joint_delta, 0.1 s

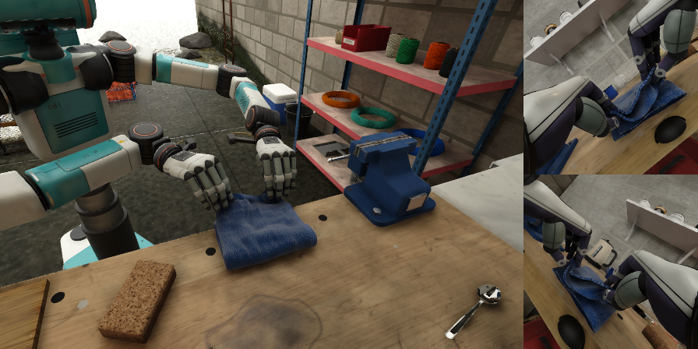R joints 85 27 -89 114 -5 -90 90, 634 -5 208, 71 -4 -71, 71 -4 71, 0, tips 15 38 122, 22 52 120, 3 51 124, -13 48 120, -28 49 106. L joints 80 48 -77 92 100 -11 -22, 691 79 194, 46 -49 -74, -51 54 -67, 5, tips 15 -37 122, 21 -57 122, 4 -57 123, -13 -53 120, -28 -56 107. Torso joints 274. Camera 914 -318 566, -44 69 -58, 84 55 2

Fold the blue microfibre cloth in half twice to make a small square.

Rt506540475i497479489m503485492r500500500 L498501502500501500497495t500495500i500502499m500505500r500504500l500502500
